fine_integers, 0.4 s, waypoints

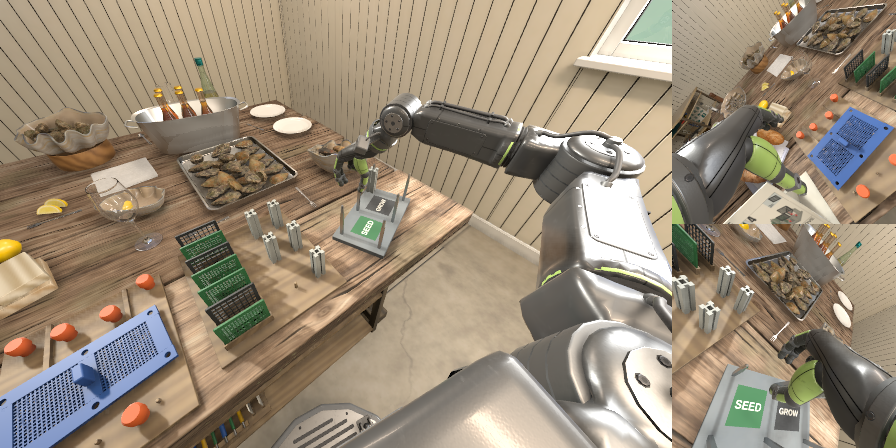R 558 -295 165, -3 -2 -100, 91 42 -4, 42, tips 15 18 124, 24 75 125, 6 75 125, -10 41 66, -21 40 59. L 354 413 324, 1 -1 -100, -100 0 -1, 96, tips 15 12 123, 21 -106 124, 4 -106 125, -13 -107 122, -28 -104 102. Base. Camera 95 -34 546, 64 -30 -71, -42 -91 0
55759,-29450,16481,-16811,-26352,524,4198,1467,1818,12418,2403,7509,12520,576,7523,12543,-1024,4072,6611,-2130,3956,5906,35358,41273,32370,22190,-22228,128,9600,1502,1197,12309,2111,-10565,12424,397,-10618,12530,-1256,-10691,12154,-2816,-10437,10222,0,0,0

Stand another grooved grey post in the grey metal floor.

51897,-24762,16449,-10753,-29457,471,4187,1470,1772,12423,2402,7557,12518,573,7580,12541,-1029,4068,6575,-2160,3954,5837,35367,41279,32369,22199,-22238,130,9600,1500,1195,12310,2112,-10563,12425,397,-10616,12531,-1257,-10692,12153,-2817,-10435,10223,14,0,-1
